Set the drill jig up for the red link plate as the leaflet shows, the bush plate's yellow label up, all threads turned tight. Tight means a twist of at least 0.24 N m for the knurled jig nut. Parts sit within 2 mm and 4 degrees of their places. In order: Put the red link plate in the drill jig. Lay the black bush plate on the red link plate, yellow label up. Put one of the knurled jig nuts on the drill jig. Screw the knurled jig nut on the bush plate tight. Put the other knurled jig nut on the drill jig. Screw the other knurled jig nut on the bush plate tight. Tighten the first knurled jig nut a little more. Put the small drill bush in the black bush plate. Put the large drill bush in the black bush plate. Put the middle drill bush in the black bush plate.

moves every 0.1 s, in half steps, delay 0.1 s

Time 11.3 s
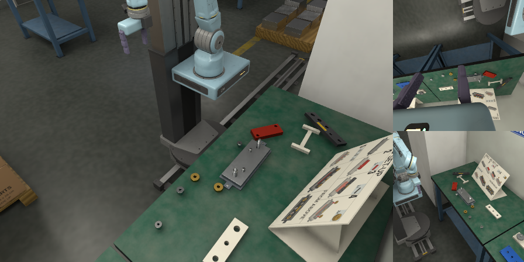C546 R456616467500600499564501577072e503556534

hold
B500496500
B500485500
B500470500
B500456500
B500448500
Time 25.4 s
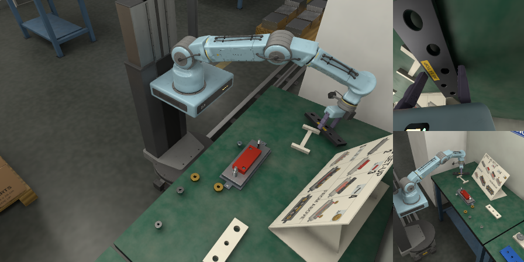C546 R638701443475596490590527534063e577627473

R498502499
hold
R500500500500500500460
R500500500500500500460
R500500500500500500460
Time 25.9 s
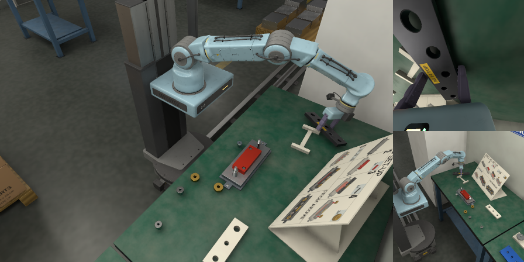C546 R637702443475596490590527534056e577627473

R500500500500500500490
R500500500500500500490
R500500500500500500490
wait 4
R500484500
R496466499500498500500
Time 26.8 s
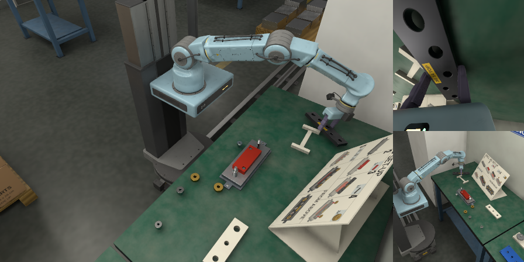C546 R637702443475596490590527534054e577627473

R479452488500490500500
R459444479500478500500
R437450467501466498500
R421456459503456497500
R412464456505448498500
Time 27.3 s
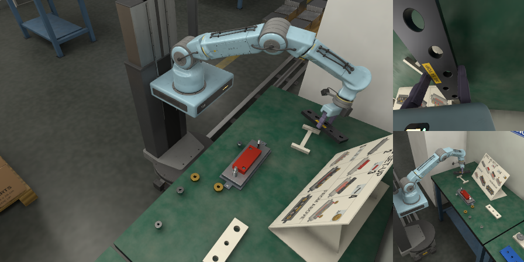C546 R629693438479597487584524548054e568612469

R412466456505442498500
R413468457505436498500e408440461
R412472456506434496500e404450460
R410474455508432496500
R409474457507430498500
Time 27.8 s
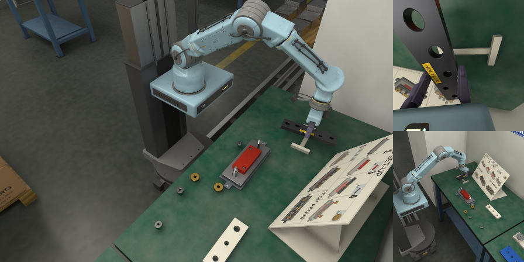C546 R605686426493599485544517588054e543594458

R411476458506430500500
R409480457508430501500
R408480455508430501500
R408480455508434501500e408498467
R409480457508438503500
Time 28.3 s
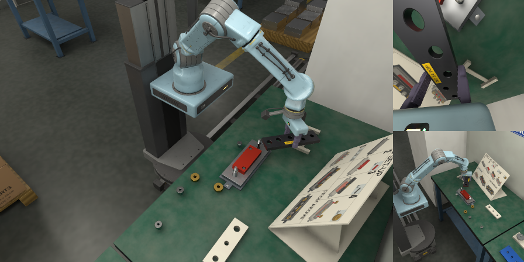C546 R579682413502600492477508597054e516588449

R405484456506442502500
R409488457503448503500
R413488457503456503500
R432492465504468501500
R449498476502480501500
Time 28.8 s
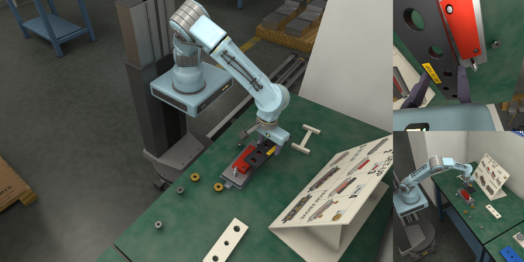C546 R554679401501600500430501572054e496589443

R475504487
R492508497498498499500
R500506500
R500502500
R500498500497500497500
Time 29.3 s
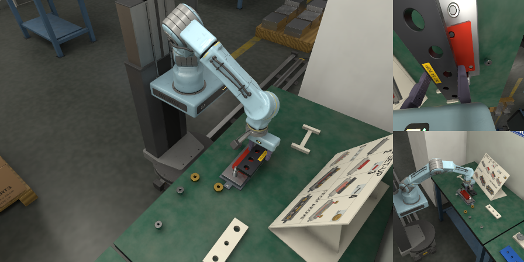C546 R547682398500600501424499565054e492591441

hold
R500494500
hold
hold
hold
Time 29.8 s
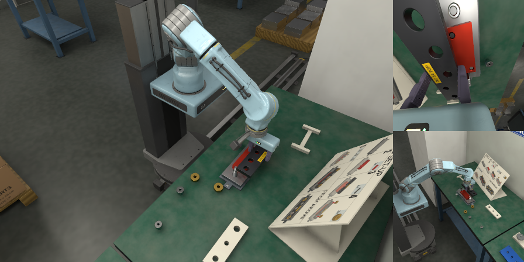C546 R547682398501600500424500565054e491591441

R502494501
hold
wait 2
R487494512
R473496522499498497500e473490510
R465498528
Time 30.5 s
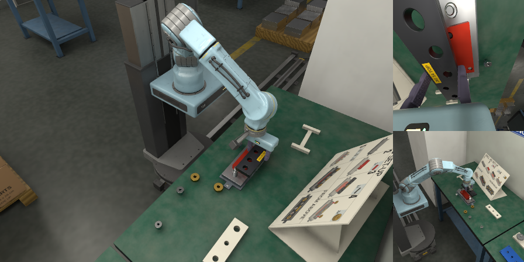C546 R546683400501600500424500564054e491590442

R468502525
R483510517
R494518506
R499522502
R500520500
